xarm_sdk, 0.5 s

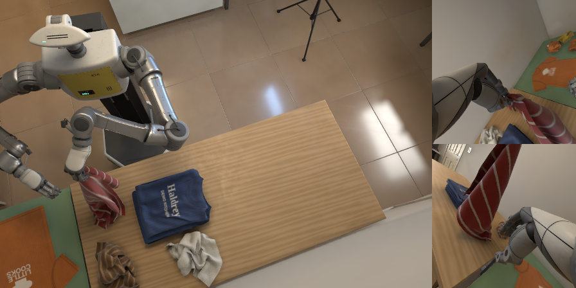R 507 -289 981, 31 29 -91, 66 62 42, 50, tips 13 18 134, 24 84 136, 6 84 136, -11 84 131. L 561 -48 1282, 23 -11 -97, -86 44 -26, 0, tips 17 -40 134, 23 -54 135, 6 -48 133, -11 -51 131. Base. Camera 944 396 2459, -32 7 -94, 20 98 0
right.set_servo_cartesian([507.3, -289.0, 981.0, 154.9, -0.1, 133.0])
right.set_gripper_position(408)
right.move_thumb(13.2, 17.6, 134.1)
right.move_index(24.4, 83.5, 135.8)
right.move_middle(6.5, 83.6, 135.7)
right.move_ring(-11.4, 84.3, 131.1)
left.set_servo_cartesian([560.8, -48.0, 1282.1, -165.1, 0.2, -116.8])
left.set_gripper_position(0)
left.move_thumb(16.8, -40.1, 134.5)
left.move_index(22.6, -53.9, 135.4)
left.move_middle(6.2, -47.7, 133.5)
left.move_ring(-11.3, -51.0, 131.4)
base.move(0.0, 0.0, 0.0)

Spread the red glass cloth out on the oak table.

right.set_gripper_position(407)
right.move_thumb(13.0, 17.8, 134.0)
right.move_middle(6.5, 83.7, 135.6)
right.move_ring(-11.3, 84.5, 131.7)
left.set_servo_cartesian([560.8, -48.0, 1282.3, -165.1, 0.2, -116.8])
left.set_gripper_position(4)
left.move_thumb(18.8, -62.2, 126.5)
left.move_index(21.4, -39.7, 130.0)
left.move_middle(5.9, -45.2, 132.0)
left.move_ring(-11.3, -51.7, 131.3)
base.move(0.1, 0.1, 0.0)
